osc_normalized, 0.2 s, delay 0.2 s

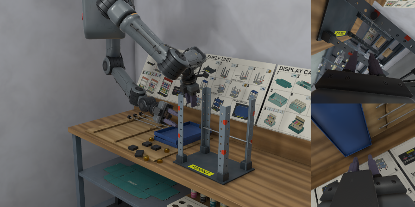R 402 0 177, 16 32 -93, -42 88 23, 30. L 301 -240 167, 58 -80 -14, 40 13 91, 34. Base. Camera 76 -1937 754, 7 96 -28, 100 -8 -1

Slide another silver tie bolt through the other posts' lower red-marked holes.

[-0.002, 0.034, -0.080, -0.105, -0.030, 0.270, 0.36, 0.000, 0.000, 0.000, 0.000, 0.000, 0.000, 0.27, 0.000, 0.000, 0.000]
